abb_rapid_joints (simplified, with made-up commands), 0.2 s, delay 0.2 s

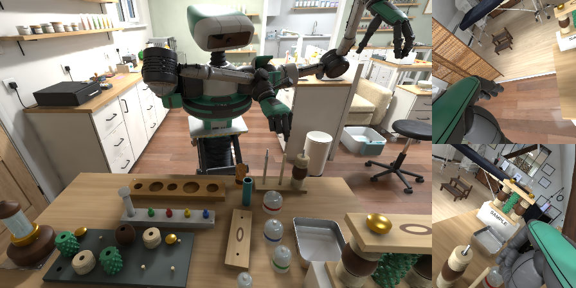R joints 122 4 -96 115 55 -89 113, 410 149 199, 33 12 -94, 94 6 34, 0, tips 21 44 80, 18 47 124, 6 43 74, -10 40 66, -23 38 60. L joints 160 84 -92 102 88 -116 30, 342 448 431, 0 0 -100, -95 -30 0, 96, tips 15 12 123, 21 -106 124, 4 -106 125, -13 -107 122, -28 -104 102. Torso joints 237. Base. Camera 949 -157 530, -85 13 -51, 17 99 -2
T_ROB_R: MoveAbsJ [122.2,3.8,-96.4,114.8,54.5,-88.9,112.6], v10, fine, tool0;
T_ROB_R: g_MoveTo 0.0;
T_ROB_R: Set_thumb [20.9,43.9,80.5];
T_ROB_R: Set_index [17.7,46.6,124.2];
T_ROB_R: Set_middle [5.8,43.2,74.3];
T_ROB_R: Set_ring [-10.2,40.0,66.2];
T_ROB_R: Set_little [-22.5,38.5,59.8];
T_ROB_L: MoveAbsJ [160.2,83.6,-92.5,102.4,87.7,-116.2,29.8], v10, fine, tool0;
T_ROB_L: g_MoveTo 96.0;
T_ROB_L: Set_thumb [15.1,12.0,123.1];
T_ROB_L: Set_index [21.1,-105.7,124.2];
T_ROB_L: Set_middle [4.0,-106.2,125.3];
T_ROB_L: Set_ring [-12.5,-106.9,121.5];
T_ROB_L: Set_little [-28.1,-104.4,102.2];
Set_torso [237.0];
Set_base [0.0,0.0,0.0];

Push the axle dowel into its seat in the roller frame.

T_ROB_R: MoveAbsJ [120.6,3.5,-98.4,115.0,52.3,-88.3,113.8], v80, fine, tool0;
T_ROB_R: Set_thumb [20.9,44.6,80.8];
T_ROB_R: Set_index [17.6,47.5,124.8];
T_ROB_R: Set_ring [-10.3,39.4,66.3];
Set_base [0.1,0.1,0.0];
